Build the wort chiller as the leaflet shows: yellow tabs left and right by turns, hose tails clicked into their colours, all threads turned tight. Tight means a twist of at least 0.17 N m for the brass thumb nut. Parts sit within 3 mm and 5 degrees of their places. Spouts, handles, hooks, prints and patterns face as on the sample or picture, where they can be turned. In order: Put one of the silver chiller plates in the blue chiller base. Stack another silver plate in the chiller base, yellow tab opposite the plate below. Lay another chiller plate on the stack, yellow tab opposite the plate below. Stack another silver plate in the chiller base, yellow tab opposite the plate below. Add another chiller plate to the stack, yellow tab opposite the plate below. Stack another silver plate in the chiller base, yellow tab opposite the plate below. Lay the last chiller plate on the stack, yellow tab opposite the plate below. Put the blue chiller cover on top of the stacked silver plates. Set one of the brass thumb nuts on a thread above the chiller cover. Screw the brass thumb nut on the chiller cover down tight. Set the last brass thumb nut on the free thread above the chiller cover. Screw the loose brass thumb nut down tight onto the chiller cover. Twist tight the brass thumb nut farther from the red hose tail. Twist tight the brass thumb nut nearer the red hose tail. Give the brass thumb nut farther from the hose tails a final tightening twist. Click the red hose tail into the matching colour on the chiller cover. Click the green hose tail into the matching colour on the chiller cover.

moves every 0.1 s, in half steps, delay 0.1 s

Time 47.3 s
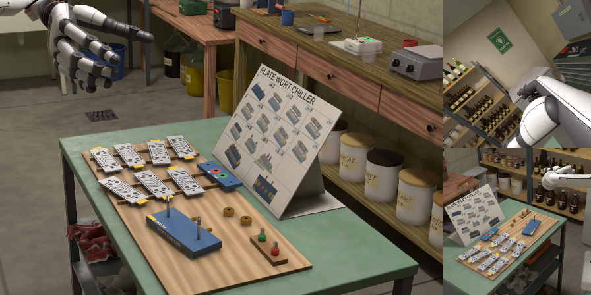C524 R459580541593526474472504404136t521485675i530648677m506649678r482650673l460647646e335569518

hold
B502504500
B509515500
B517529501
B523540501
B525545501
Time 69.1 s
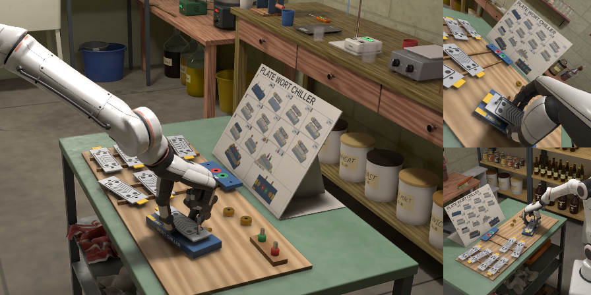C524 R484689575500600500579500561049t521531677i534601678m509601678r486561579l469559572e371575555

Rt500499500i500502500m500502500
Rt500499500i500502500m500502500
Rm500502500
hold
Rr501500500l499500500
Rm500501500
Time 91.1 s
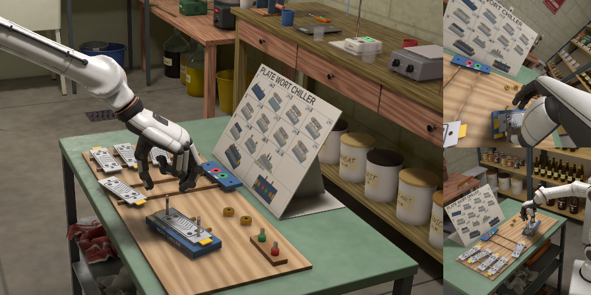C524 R473671589500600500600500498057t521527676i534605678m509606678r486557594l470555585e347569560

R482500522498542499500
R479500527497548501500
R478500529497554501500
R475500530497558501500
R473500531499560502500
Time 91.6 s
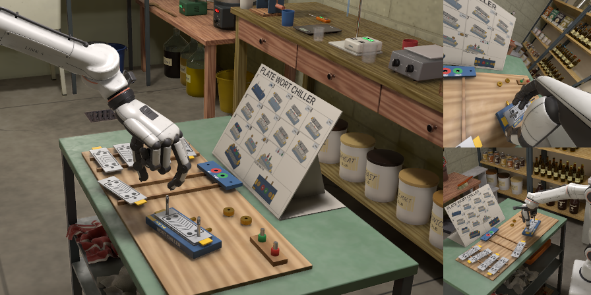C524 R467671597501600500588499453057t521527676i534605678m509606678r486557594l470555585e350570564

R474502532499560502500
R474504532499560502500
R472508533498560504500
R472512533498562504500
R472514533501560503500
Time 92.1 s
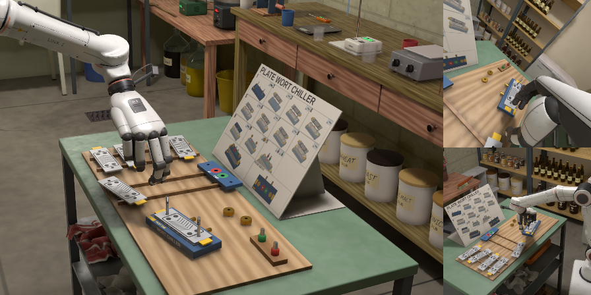C524 R460672606502600499543499410057t521527676i534605678m509606678r486557594l470555585e361574575

R472516533501562503500
R471514530500560504500
R472514533500560504500
R472514533501562503500
R473516531501560503500
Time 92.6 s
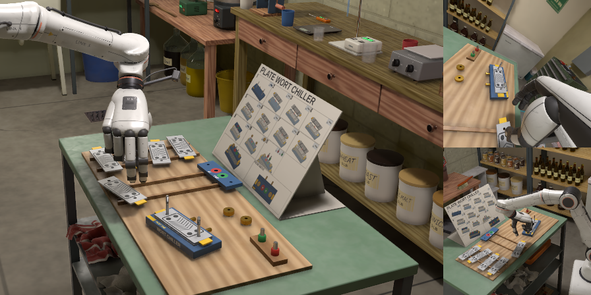C524 R453675615502600499486499401057t521527676i534605678m509606678r486557594l470555585e373582587

R470514532503560504500
R471512530503560504500
R474512529503558504500
R476516528503554504500
R477518526504548502500
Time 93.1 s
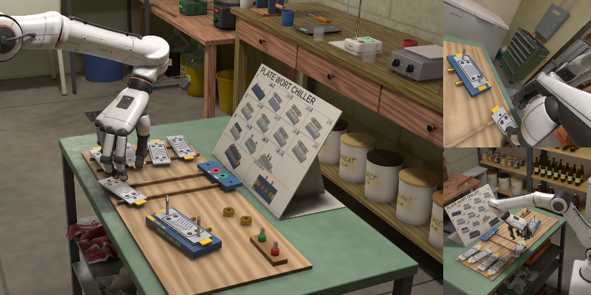C524 R447678622501600499441499419057t521527676i534605678m509606678r486557594l470555585e383590593

R481522519504538502500
R486528513504524502500
R490528506503514504500
R495522502
R498512499
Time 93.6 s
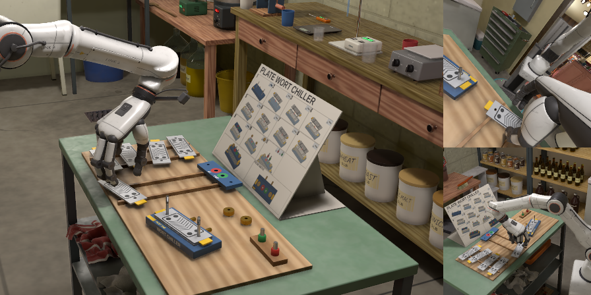C524 R444685626500600499425499433057t521527676i534605678m509606678r486557594l470555585e386593594

hold
hold
hold
hold
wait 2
R495516497501502498500
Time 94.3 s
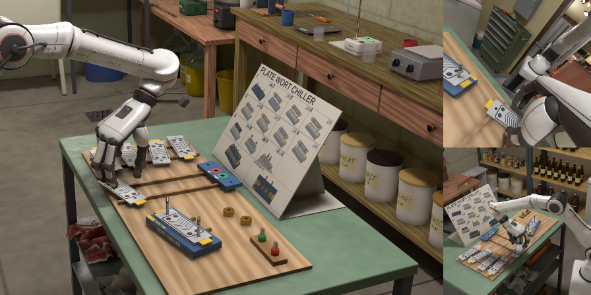C524 R444686626500600500425500433057t521527676i534605678m509606678r486557594l470555585e386593594

R489530494501504498500
R491534495
R495526497500502500500
R496520498
R499514497
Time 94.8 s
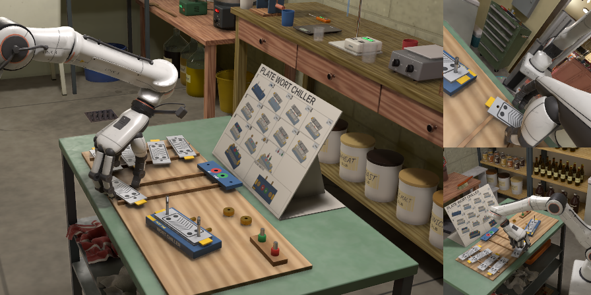C524 R443694625500600499424500435057t521527676i534605678m509606678r486557594l470555585e387594594

hold
R498502499
hold
R498500499
Rt500502501i500496500m500497500
Rt500504501i500494500m500495500
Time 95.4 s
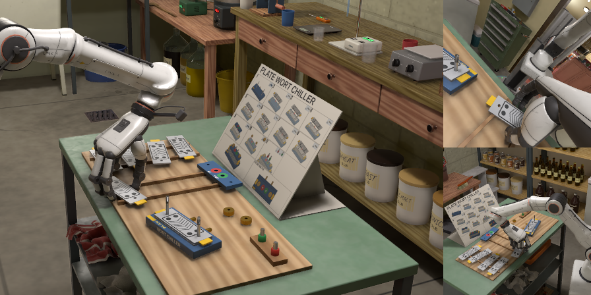C524 R443695625500600500424500435055t522528677i534603678m509604678r486557594l470555585e387594594

Rt500505500i500494500m500495500
Rt500506500i500495500m500495500
Rt500507500m500496500
Rt500506499i499497499m500498499l500500499
Rt501515497i499493498m500495498r500500496l500501497
Rt501524494i498489497m500491496l501500496
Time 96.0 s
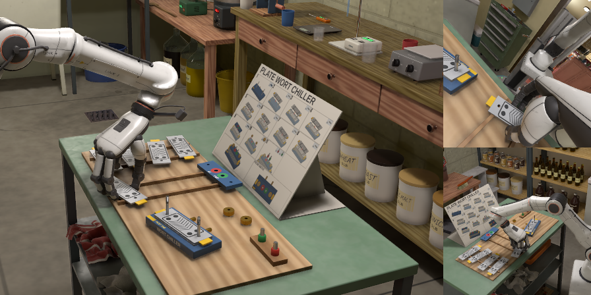C524 R443695626500600500424500435047t522530677i534598678m509599678r486557593l470556584e387594594

Rt502525494i499488497m500490496r500500496l501501496
Rt502525494i498486497m500488497r500500496l501501496
Rr500500496
Rm499489497r500501496l501501497
Ri499487497r500501496l500501497
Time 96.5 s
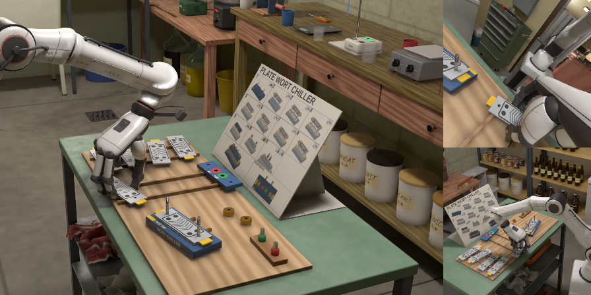C524 R443695625500600500424500435045t521532677i533598678m509598678r486557586l470557578e387594594

R499496497t502529492i499485496m499487495r500501496l500501497
R499476497499496502500t503534491i498483496m500485495r499501496l500501497
R503454495500490500500t503534490i498482495m500484494l500501497
R513446484500472500500r499502498
R521448473500454500500r500502498
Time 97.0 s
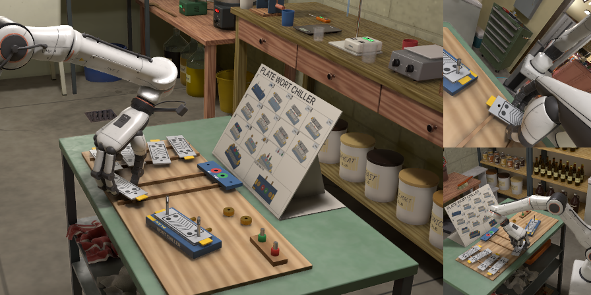C524 R444688625500600500428500430045t521532677i534598678m509598678r486559581l469559573e385591593

R524456467500444500500
R525462465500440500500
R526466466497440501500
R526466466498438499500
R526468466498440499500
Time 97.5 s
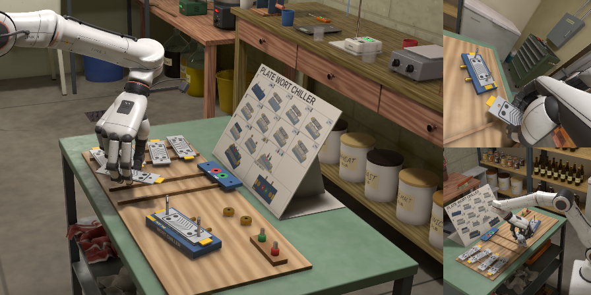C524 R451677616499600500474500403045t521532676i534598678m509598678r486560580l469559572e376583588

R525468465498440499500
R527474465498438499500
R527480465501438498500
R525488465501438498500
R525494465499440497500
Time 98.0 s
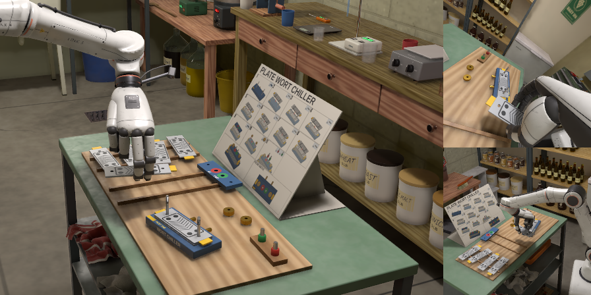C524 R458671607499600500531501405045t521532676i534598678m509598678r486560580l469559572e364575577

R526496464499440497500
R525496465501440498500
R525496465501440498500
R525498465501440498500
R525498465503438499500
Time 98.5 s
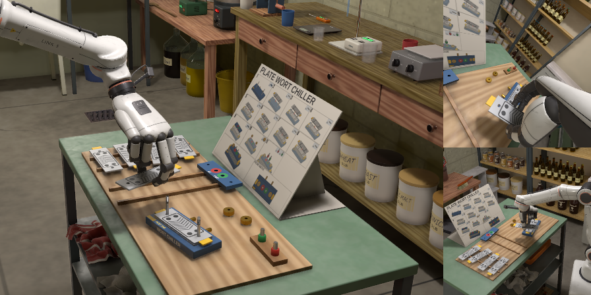C524 R466670597499600499582500443045t521532676i534598678m509598678r486560580l469559572e352570566

R524496467504440497500
R524496467502442496500
R522498471501448498500
R520498474503454499500
R517498475504460497500t504534490r499501499
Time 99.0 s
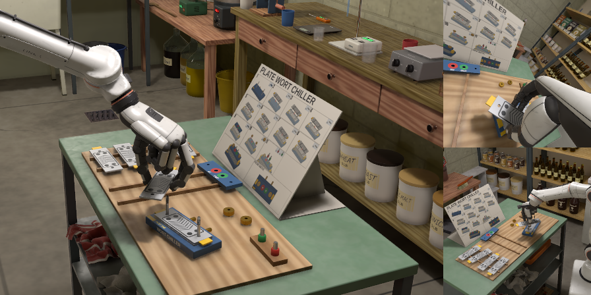C524 R472670589498600499600501491045t521532676i534598678m509598678r486560580l469559572e348569560

R516496477504464497500
R516496479501466498500
R515498481501468498500
R515498481503466499500
R516496479503466499500
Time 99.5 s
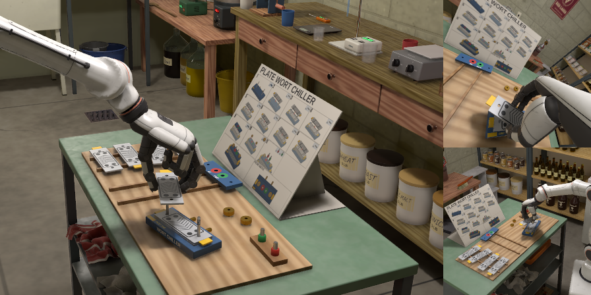C524 R477670583500600499597501525045t522532676i534598678m509598678r485561579l469559572e351569559

R516498479503466499500
R517500480503464499500
R517500480503460499500
R516506479503464499500
R511518483503472499500
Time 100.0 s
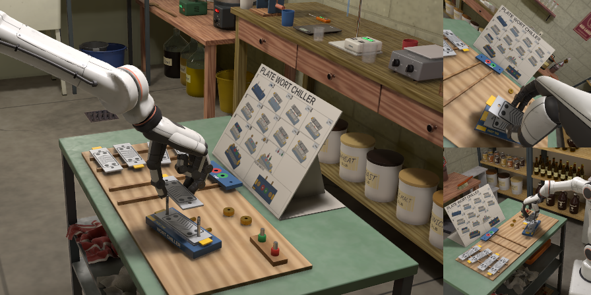C524 R482670578500600500583500556045t522532676i534598678m509598678r485561579l469559572e360571557

R506524492500484500500
R502520496500494500500
R498510499
hold
hold
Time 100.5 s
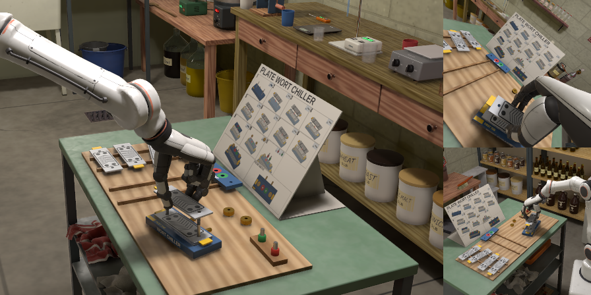C524 R483675577500600500578500562045t522532676i534598678m509598678r485561579l469559572e365573556

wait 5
R500500500
R501504503500502500500
R501506503
R499506502
R498506499
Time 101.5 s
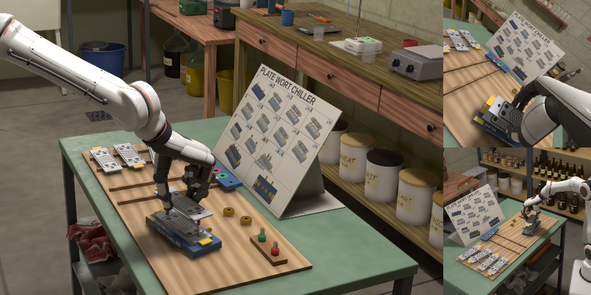C524 R483676577500600500579500561045t522532676i534598678m509598678r485561579l469559572e365573556

R497506501
R497506501
R498506499
R498504499
R498502499
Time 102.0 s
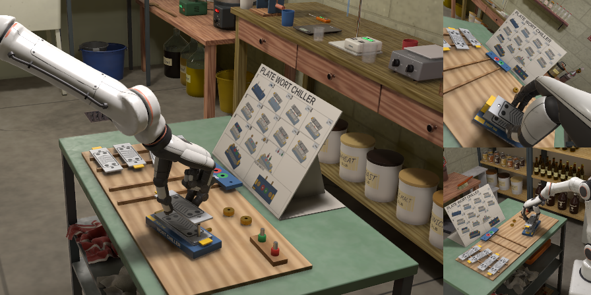C524 R483678577500600500579500561045t522532676i534598678m509598678r485561579l469559572e366573556

hold
hold
hold
R497500501
R497504501
R497508501
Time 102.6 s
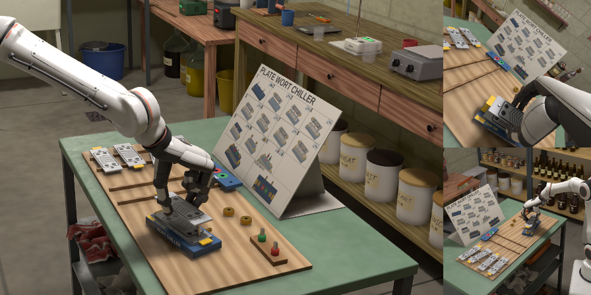C524 R483679577500600500579500562045t522532676i534598678m509598678r485561579l469559572e366573556

R500508500
R500508500
R498508499
R497510501
R497508501
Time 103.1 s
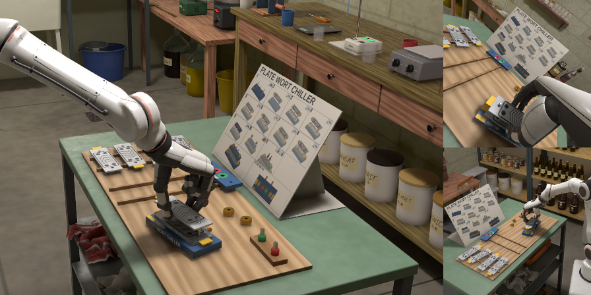C524 R483682577500600500579500562045t522532676i534598678m509598678r485561579l469559572e367574556

R497508501
R498508499
R498508499
R498508499
R498508499
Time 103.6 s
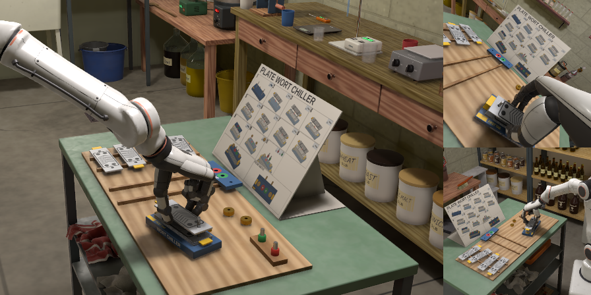C524 R483685577500600500579500562045t522532676i534598678m509598678r485561579l469559572e368574556

R497508501
R497508501
R497508501
R498508499
R498508499
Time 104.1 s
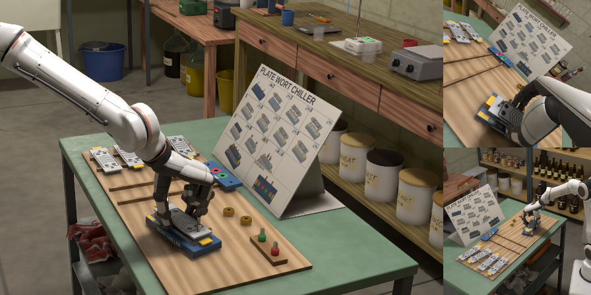C524 R483687577500600500579500562045t522532676i534598678m509598678r485561579l469559572e370575556

R500506500
hold
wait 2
Rt502518496i499491498m499492497
Rt501500500i500499500m500499500l500500501
Rt500499500i500501500m500501500l500500501
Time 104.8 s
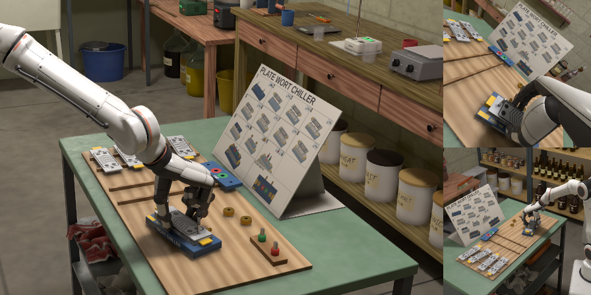C524 R483688577500600500579500562046t522531676i534598678m509598678r485561579l469559572e370575556

Rt500499500i500502500m500502500l501500500
Rt500499500i500502500m500502500l501500500
Rt500498500i500503500m500503500
Rt500498500
Rt500499500i500503500m500502500r500499502l500499502
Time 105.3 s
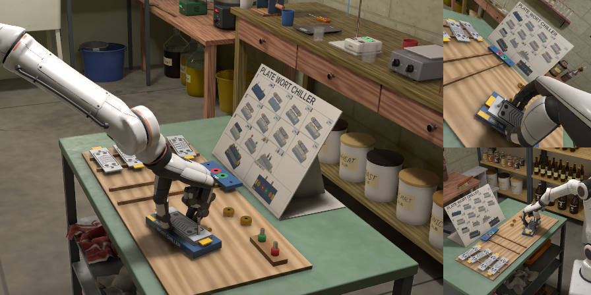C524 R483688577500600500579500562052t522528677i535602678m509602678r485561579l469559573e370575556

R498500499t499501500l500500504
Ri499501500r500497508l500499505
Rr500498506l502496506
R497498501t500501500l502497505
Rr500500503l502498504
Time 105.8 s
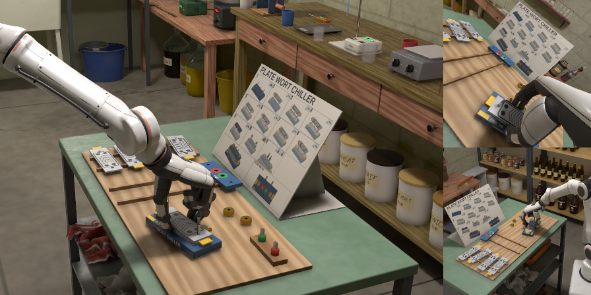C524 R483689577500600500579500562054t522529677i534604678m509603678r486558587l469555580e370575556

R498486499t500498500i500502500m500503500r500500503
R498464499t500498500r500500503l501500503
R498440504r500500503l500500502
R499422511r500500503
R498426535500502500500r500500503l500501501
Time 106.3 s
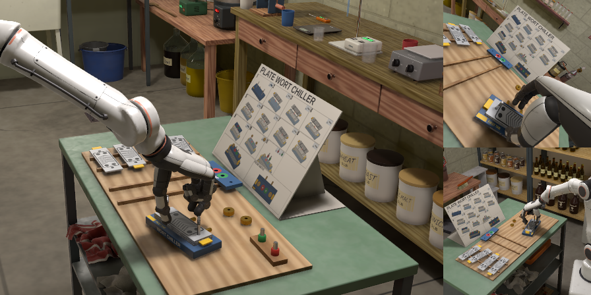C524 R483680578500600500579499561057t521527677i534606678m509606678r486558591l470555584e365573556

R495454570500506500500
R494482594499508502500
R495496601497508501500
R494500603500508500500
R493504600501508498500
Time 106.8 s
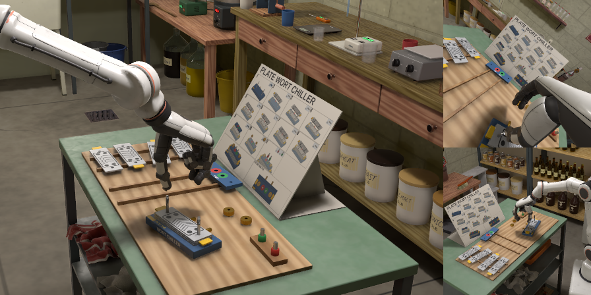C524 R482671602499600499583501556058t522527677i534606678m509606678r486558594l469556584e362572562

R494506598501508498500
R493508600501508498500
R493508600501508498500
R493506600501508498500
R493508600503508499500
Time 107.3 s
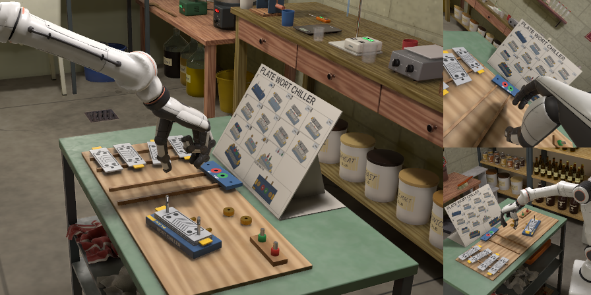C524 R481673627500600499587500550058t522527677i534606678m509606678r486558594l469556584e366574570

R493508600503508499500
R493508600501508498500
R494506598501506498500
R493506600501508498500
R495506597501508498500
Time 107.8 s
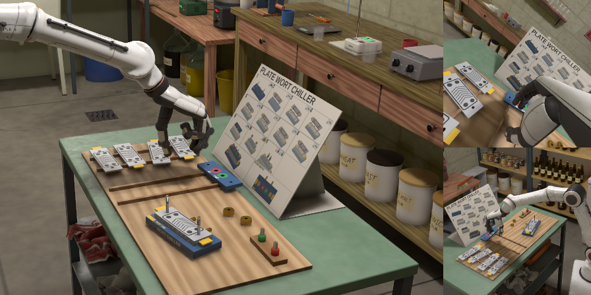C524 R480676658500600499591500542058t522527677i534606678m509606678r486558594l469556584e372580583

R493508600503508499500
R494508598503508499500
R495508597501508498500
R494506594501506498500
R494508585501506498500
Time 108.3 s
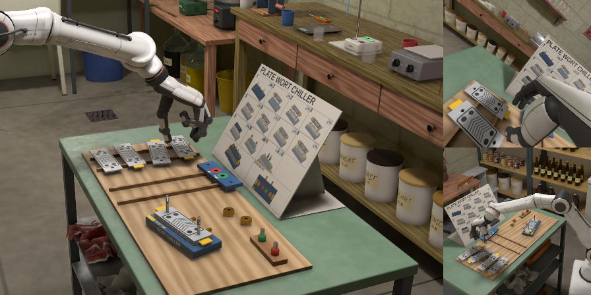C524 R478678683500600499593501536058t522527677i534606678m509606678r486558594l469556584e378590598

R496512572501506498500
R497518555
R499524533503502499500
R499524515
R499520506
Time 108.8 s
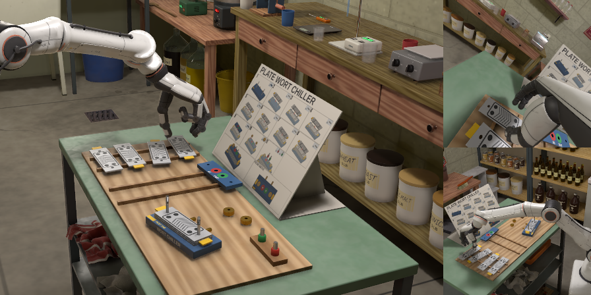C524 R478684699500600500595500532058t522527677i534606678m509606678r486558594l469556584e381599608

R498512499
hold
hold
hold
hold
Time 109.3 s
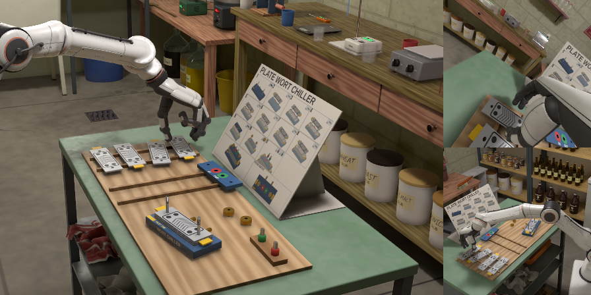C524 R478686699500600500595500532058t522527677i534606678m509606678r486558594l469556585e381599608

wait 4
R499498497
R500498496
hold
hold
hold
R501510498
R503524499
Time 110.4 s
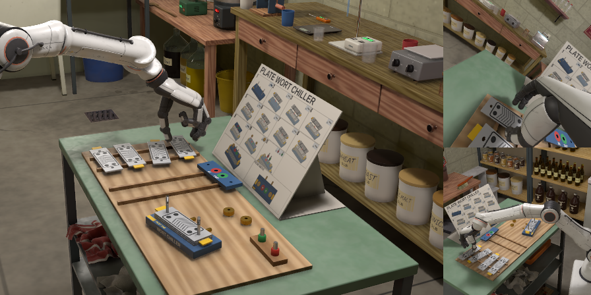C524 R478686699500600500595500532058t522527677i534606678m509606678r486558594l469556584e381599608

R501524498
R501516498
R499512497
R499516497
R498514499
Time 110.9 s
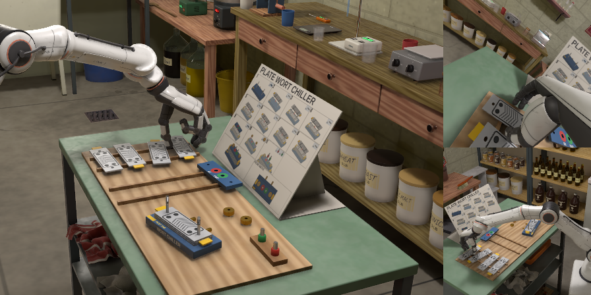C524 R478692699500600500595500532058t522527677i534606678m509606678r486558594l469556584e382601609

R498510499
R499504497
hold
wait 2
Rt500505500i500494500m500495500
hold
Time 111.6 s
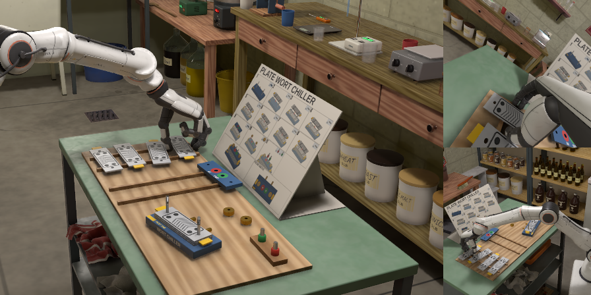C524 R478694699500600500595500532053t522529677i534603678m509603678r486558594l469556584e383601609

Rt500505500i500494500m500495500
Rt500504500i500495500m500495500
Rt500507499i499495499m499497499r500500499l501500499
Rt501516497i499492498m499493498r500500496l501500496
Rt502525494i498489497m499490496
Rr500500496l501501496
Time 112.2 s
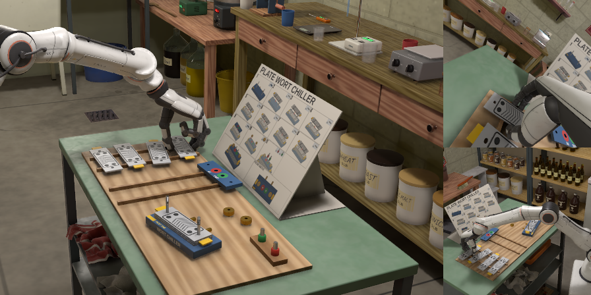C524 R478694699500600500595500532046t522533677i534600678m509600678r486557591l470556581e383601609

Rt502524494i499487497m500489496r500500496l501501496
Rm500489497r500500496
Rr500501496l500501497
R498498499r500501496l500501497
hold
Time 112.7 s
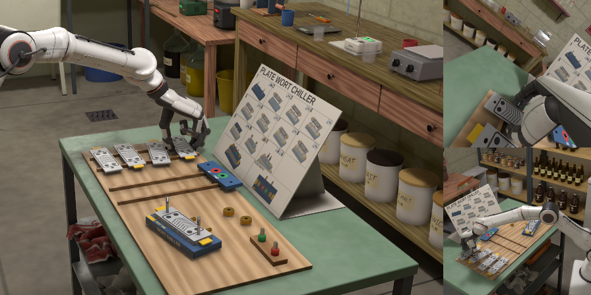C524 R478694699500600500595500532045t522533676i534600678m509600678r486558585l470558576e383601609

Rr500501496l500501497
R499494497t502528493i498485497m499487496
R499476493t502532491i498483496m499484495r499501497l500501498
R500456482t502533491i498482496r499502498
R503452452500498500500
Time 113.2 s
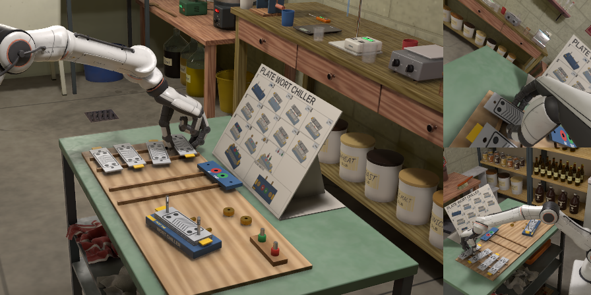C524 R478688696500600500595499532045t521533676i534599678m509599678r486560580l469559573e382599607

R504460423500494500500r500502499
R506470402500492500500
R506476397499492502500
R505480395499492502500
R505478395499492502500
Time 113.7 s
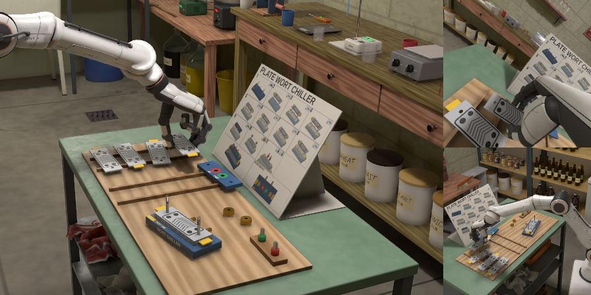C524 R480681670501600500592499540045t521533677i534599678m509599678r486561580l469559572e376585591

R504478396501492503500
R505480395499492502500
R505480395499492502500t504534491
R505480395499492502500
R506478397499492502500
